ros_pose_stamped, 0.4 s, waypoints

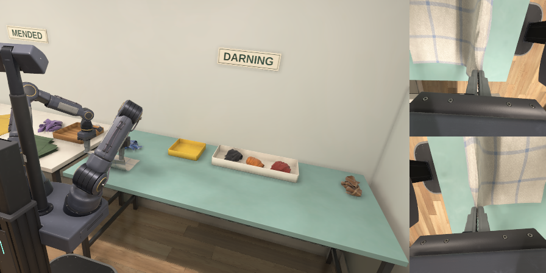R 440 -108 105, -12 0 -99, 99 1 -12, 2. L 441 130 105, -12 0 -99, -99 0 12, 2. Base. Camera -740 -907 861, 89 23 -40, 28 -96 8
right_pose: {position: {x: 0.4399, y: -0.1082, z: 0.1050}, orientation: {x: -0.704, y: -0.707, z: 0.043, w: 0.045}}
right_gripper: {position: 0.0021}
left_pose: {position: {x: 0.4406, y: 0.1296, z: 0.1052}, orientation: {x: 0.707, y: -0.705, z: -0.043, w: 0.043}}
left_gripper: {position: 0.0019}
base: {forward: 0.0000, left: 0.0000, turn_left: 0.000}

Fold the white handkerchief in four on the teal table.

right_pose: {position: {x: 0.4775, y: -0.1087, z: 0.1087}, orientation: {x: -0.702, y: -0.705, z: 0.067, w: 0.067}}
right_gripper: {position: 0.0039}
left_pose: {position: {x: 0.4782, y: 0.1299, z: 0.1091}, orientation: {x: 0.705, y: -0.703, z: -0.069, w: 0.067}}
left_gripper: {position: 0.0033}
